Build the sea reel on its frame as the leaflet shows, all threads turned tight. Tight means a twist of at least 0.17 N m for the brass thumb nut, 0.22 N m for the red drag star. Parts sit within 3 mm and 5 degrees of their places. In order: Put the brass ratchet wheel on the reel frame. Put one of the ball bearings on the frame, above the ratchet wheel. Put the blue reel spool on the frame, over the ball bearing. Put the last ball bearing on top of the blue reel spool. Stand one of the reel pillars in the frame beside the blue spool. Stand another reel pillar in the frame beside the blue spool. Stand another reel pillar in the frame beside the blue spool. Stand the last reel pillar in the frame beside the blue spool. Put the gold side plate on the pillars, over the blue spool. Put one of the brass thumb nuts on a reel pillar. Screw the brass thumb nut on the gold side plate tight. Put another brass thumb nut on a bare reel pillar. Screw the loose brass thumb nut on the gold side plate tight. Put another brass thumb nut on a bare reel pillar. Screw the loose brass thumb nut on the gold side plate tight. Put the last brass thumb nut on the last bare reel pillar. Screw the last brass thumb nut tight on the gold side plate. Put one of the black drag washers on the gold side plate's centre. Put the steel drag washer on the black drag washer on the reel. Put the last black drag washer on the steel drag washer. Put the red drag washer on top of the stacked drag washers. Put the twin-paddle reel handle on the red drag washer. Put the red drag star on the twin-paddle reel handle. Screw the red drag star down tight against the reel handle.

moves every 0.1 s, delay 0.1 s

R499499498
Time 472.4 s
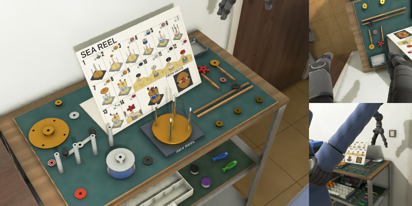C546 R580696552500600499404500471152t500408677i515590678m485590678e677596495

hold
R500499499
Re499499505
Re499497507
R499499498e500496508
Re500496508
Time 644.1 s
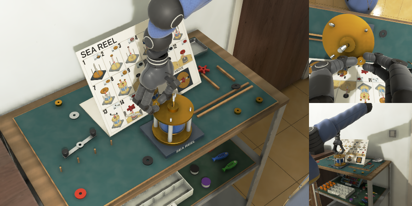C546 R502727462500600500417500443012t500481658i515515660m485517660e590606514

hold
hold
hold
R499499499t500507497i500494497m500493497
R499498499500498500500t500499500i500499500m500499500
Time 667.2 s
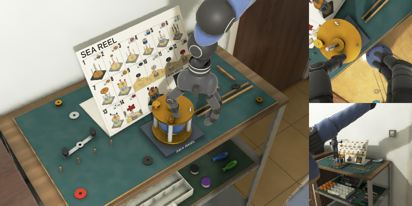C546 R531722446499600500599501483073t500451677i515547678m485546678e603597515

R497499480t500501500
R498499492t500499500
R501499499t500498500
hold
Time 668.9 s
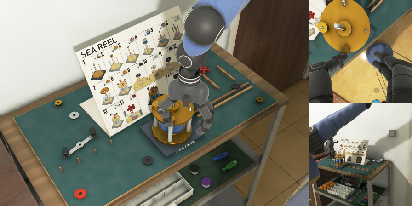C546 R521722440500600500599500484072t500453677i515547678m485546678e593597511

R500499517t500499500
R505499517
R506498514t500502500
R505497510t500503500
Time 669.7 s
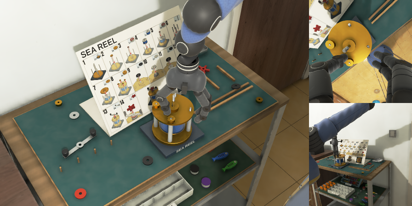C546 R522721450500600500599500484072t500452677i515547678m485546678e600598514

hold
hold
R501499499
hold
hold
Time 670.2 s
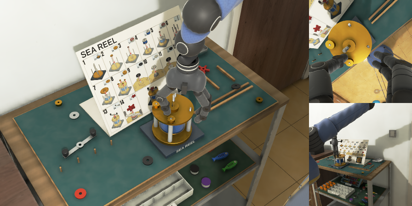C546 R522721450500600500599500484072t500452677i515547678m485546678e600598514

hold
R499496498t500506491i500492488m500492487
R497493498t500511486i500488483m500488482
R493493496t500511483i500489484m500489484e496495496
R489495494t500510489i500490492m500490492
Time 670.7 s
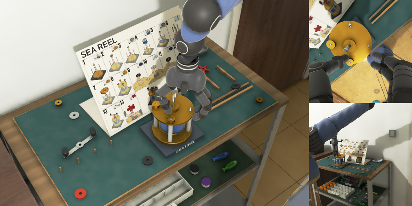C546 R521720450500600500599500484052t500461666i515536665m485536664e599596513

R486498492501498500500i500489497m500490498
R485502492500496500500i500489500m500489500
R486506493500493500500t500502500i500495500m500495500
R489508494500491500500t500505501i500496500m500496500
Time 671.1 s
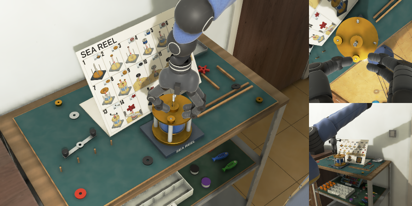C546 R515720447500600500599500488033t500469658i515524660m485524660e593596511

R494509495500488500500t500507501
R497509497500486501500t500505500
R499508498500485501500t500504500
R500506498501485500500t500500499i500498499m500498499
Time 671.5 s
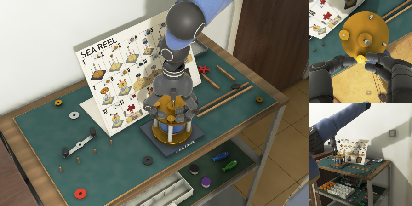C546 R512724446500600500600500506024t500475659i515522660m485522660e590599511

R500504498501485500500t500502500i500499500m500499500e498499499
R500502498500486500500t500501499i500499499e500499499
R500501499500488500500t500501500i500501500m500501500
R500500499500489500500t500501500
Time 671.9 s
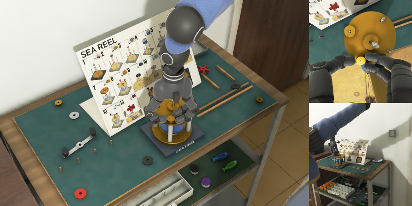C546 R512726446500600500596500528022t500476658i515521660m485521660e589598510

R500499499500492500500
R500499498500495500500
hold
hold
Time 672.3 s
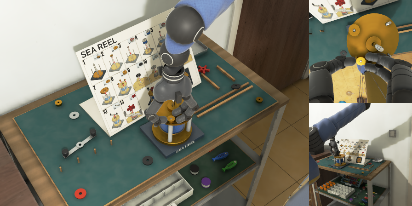C546 R512727446500600500593500538022t500477658i515522660m485522660e589598510

hold
Rt500505500i500496500m500495500
R501500499
Rt500499500i500496500
Ri500496500m500495500
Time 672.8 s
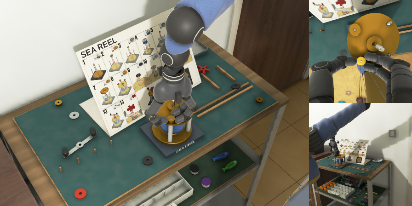C546 R512727446500600500593500538016t500479659i515518660m485518660e589598510

Ri500496500m500500501
Ri500496500m500501500
Rt500503499i500499500m500498499
R499499498500502500500t500510496i500495497m500492496
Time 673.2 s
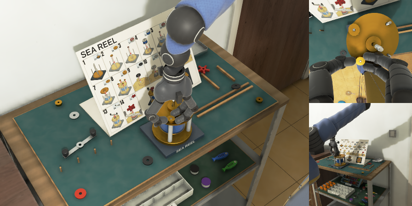C546 R513727446500600500593500538017t500477658i515515660m485517660e589598510

R499499498500514500500t500511495i500494496
R500499499500526500500t500508496i500495497e501505503
R500499499500532500500t500508496i500493496m500492496
R500499499500534500500t500510495i500492496m500491496
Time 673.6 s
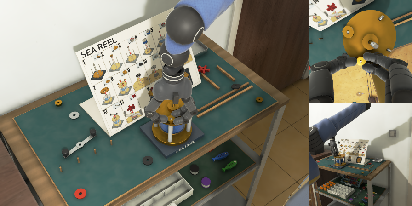C546 R512727446500600500600500507013t500480658i515515659m485515659e589599511

R501499499500534500500
R501499499501533500500t500511495i500491496m500490496e501506503
R500499499501533500500i500491495m500489495
R500499498500532500500t500513494i500490495m500488495
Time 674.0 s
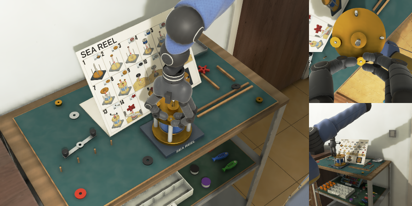C546 R512727446500600501591500458012t500480658i515515659m485515660e589602512

R500499498500520500500
R501499499500507500500t500511495m500491496
R500499498i500492496
Rt500512494i500491495m500490495
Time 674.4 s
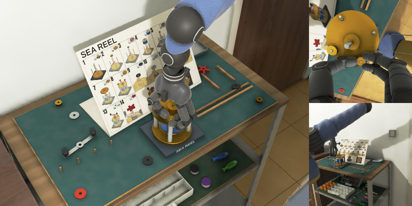C546 R512727446500600500582500442011t500481658i515514659m485514660e589604513

R500499498500502500500t500514493i500489494m500488494e500499500
R500499498500513500500t500515492i500488493m500487493e501500501
R500499498500525500500
R501499498500530500500
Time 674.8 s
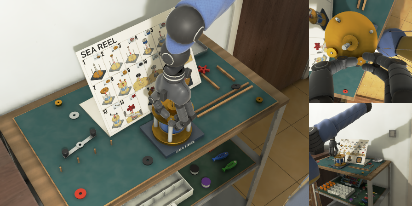C546 R512727447499600500574500432010t500481658i515513659m485514660e589603513

R500499498500530500500
R500499498500519499500
R500499498500507499500
hold
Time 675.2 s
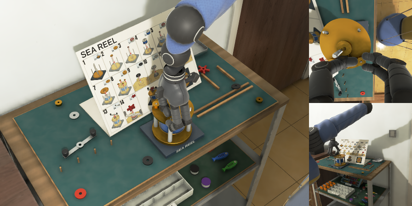C546 R513727447500600500547500412009t500482657i515512659m485514660e589606514

hold
R500498498t500507497i500495497m500493497
R500498498500497500500t500501500i500499500m500499500
R500498498500480500500t500498500i500502500m500501500e502496499
R499498497500462499500t500497500i500503500m500502500
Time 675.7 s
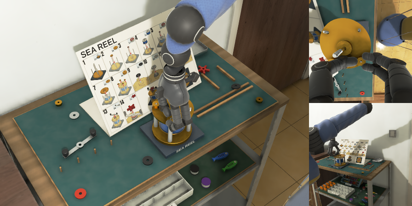C546 R513727447499600500558501418012t500480658i515514660m485515660e590605513

R499499497500453499500t500497499i500503499m500504499
R499499498500451500500t500497499i500503499e501492497
R500498498501451500500i500502499m500504500
R500498498501451500500t500499500m500502500
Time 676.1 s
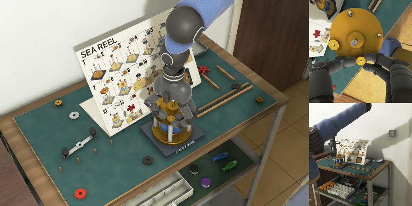C546 R512727446500600500597500476019t500476657i515518659m485519659e589600511

R500499498500451500500t500501501i500503500m500502500e501494497
R500499499500454500500
R500498499500471500500i500502501
R500499498500489500500
